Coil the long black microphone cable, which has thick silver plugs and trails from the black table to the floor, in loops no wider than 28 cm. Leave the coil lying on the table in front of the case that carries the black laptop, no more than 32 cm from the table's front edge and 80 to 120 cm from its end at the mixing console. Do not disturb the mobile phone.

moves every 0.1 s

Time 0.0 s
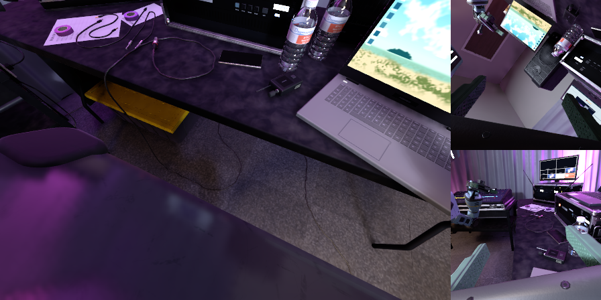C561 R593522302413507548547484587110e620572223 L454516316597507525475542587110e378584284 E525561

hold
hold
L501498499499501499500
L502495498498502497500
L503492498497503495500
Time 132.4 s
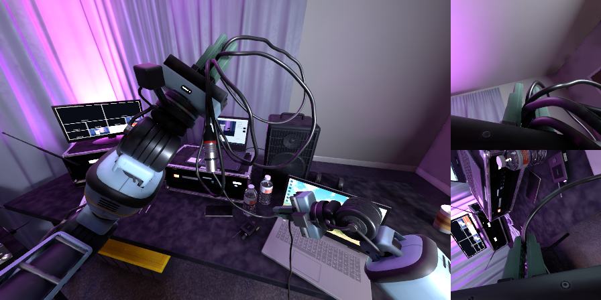C526 R545599349445558560536582455005e611602255 L504489338559431542581551470011e422584317 E514526

R535461501515478473500 L497505493500509500500
R532459499516479474500
R529457497518479476500 L499500499500502500500
R527455494520478479500
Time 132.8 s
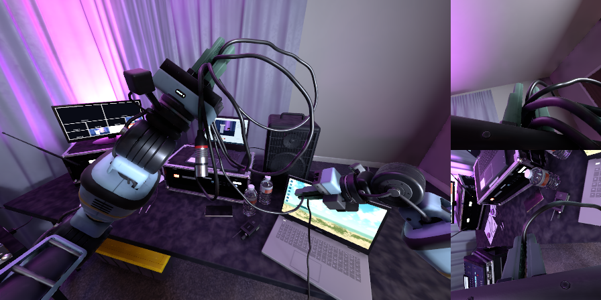C526 R559580348449563559574567492005e621585258 L503490336561431538579551465011e418585315 E514526

R524453491521478480500
R523452490521478480500
R522452491521478481500
R518454498521479481500
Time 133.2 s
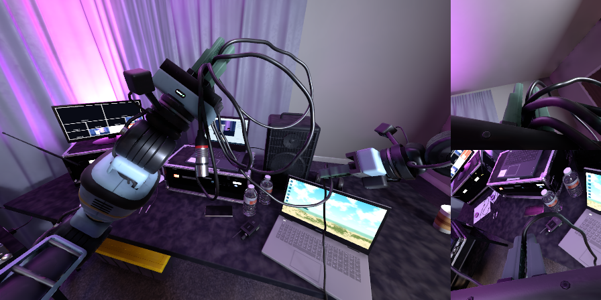C526 R569559344448560561585538536005e627574256 L503490336561431538579551465011e418585315 E514526

R513454506521480482500
R506455518520482483500 L500500500
R501456529520483483500
R498457533520484483500
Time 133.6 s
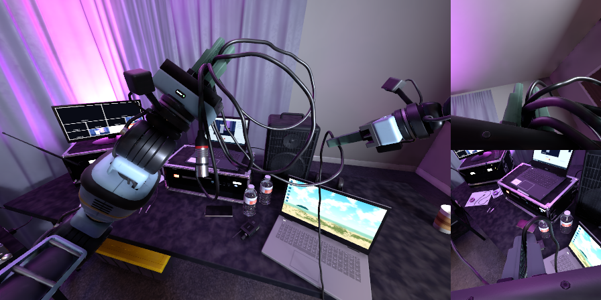C526 R572540353446556563576501565005e624563264 L503490336561431538579551465011e418585315 E514526

R497457533520485484500
R496457533521485484500
R494457532521485484500
R486459530521487483500
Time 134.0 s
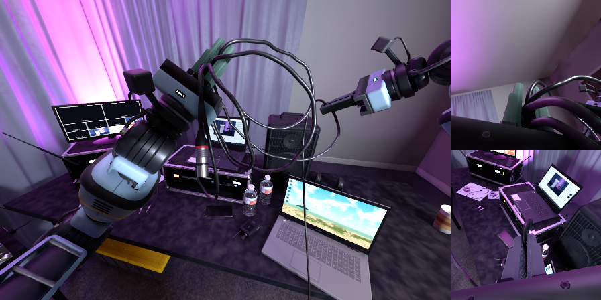C526 R569521367444550566555463575005e613548275 L503490336561431538579551465011e418585315 E514526

R477461528521489483500
R471462526522489484500
R468462525522490484500
R468463523521490483500
